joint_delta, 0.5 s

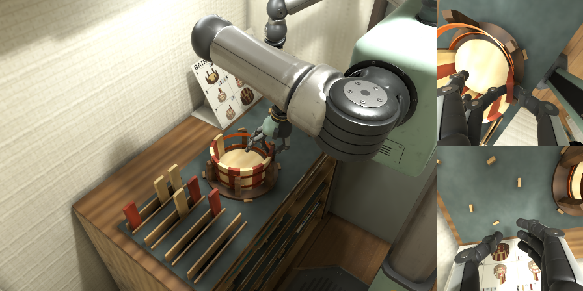R joints 98 39 -118 91 -66 6 53, 562 -262 199, 0 0 -100, 3 100 0, 24, tips 0 -22 145, 23 20 146, 0 20 146, -23 20 146. L joints 97 -3 -124 110 -61 -10 -135, 386 -17 149, 12 5 -99, -90 -41 -13, 5, tips 0 13 145, 23 -77 145, 0 -10 146, -23 -78 145. Torso joints 930. Base. Camera -62 683 951, 51 -52 -68, -74 -67 -5

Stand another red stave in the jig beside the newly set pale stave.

R500500500500500500500501t500500500i500500500m500500500r500500500 L486498488488509488492503t500502500i500499500m500499500r500500500 B500500500
